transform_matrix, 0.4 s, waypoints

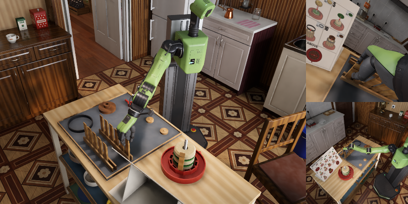R 630 -546 130, 11 1 -99, 43 -90 3, 15, tips 15 26 125, 15 67 125, 7 43 74, -10 41 66. Base. Camera 1589 -706 1093, -77 23 -59, 26 97 3
matrix: 0.896 0.430 0.107 0.630 0.432 -0.902 0.013 -0.546 0.103 0.035 -0.994 0.130; gripper: 0.015; thumb: 0.015 0.026 0.125; index: 0.015 0.067 0.125; middle: 0.007 0.043 0.074; ring: -0.010 0.041 0.066
base: 0.000 0.000 0.000

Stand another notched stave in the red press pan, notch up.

matrix: 0.896 0.431 0.106 0.630 0.432 -0.902 0.014 -0.546 0.101 0.034 -0.994 0.129; gripper: 0.004; thumb: 0.015 0.034 0.125; index: 0.015 0.060 0.126; middle: 0.007 0.043 0.075
